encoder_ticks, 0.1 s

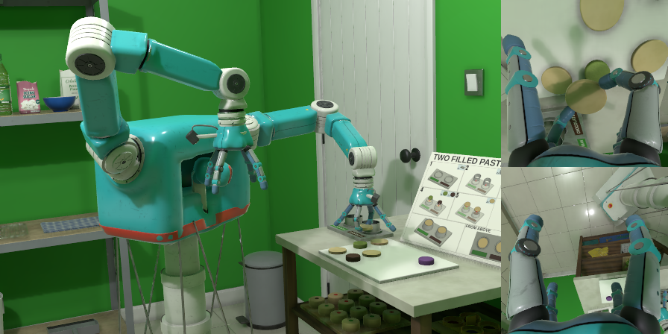R joints 144 69 -125 121 -49 70 146, 354 -226 304, 0 0 -100, 0 100 0, 126, tips 0 -73 123, 72 0 123, 0 72 123, -72 0 123. L joints 69 84 -84 114 -92 66 -45, 396 383 61, 1 -2 -100, 0 -100 2, 48, tips 0 32 113, 90 0 114, 0 -29 111, -92 0 113. Torso joints 447. Base. Camera 1106 -1320 531, -54 83 -14, 84 54 -5
3692,2830,630,3423,1491,2839,3708,126,0,-73,123,72,0,123,0,72,123,-72,0,123,2828,3003,1095,3350,1005,2804,1537,48,0,32,113,90,0,114,0,-29,111,-92,0,113,447,0,0,2048

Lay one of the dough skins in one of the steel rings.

3692,2830,630,3423,1490,2839,3708,126,0,-73,123,72,0,123,0,72,123,-72,0,123,2791,3093,1093,3370,1020,2777,1459,45,0,31,113,94,0,110,0,-27,111,-94,0,111,447,0,0,2048
